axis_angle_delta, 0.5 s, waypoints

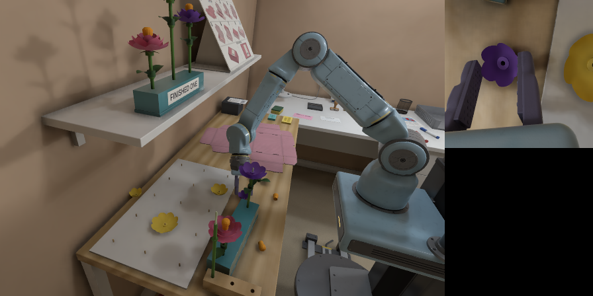R 510 146 21, -18 55 -82, 95 30 -1, 36. Base. Camera 390 753 535, 25 -83 -50, -95 -32 6

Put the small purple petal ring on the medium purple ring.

position: -1.0 -1.6 14.3; rotation: 0.14 -0.01 -0.99 15.3; gripper: 3.5
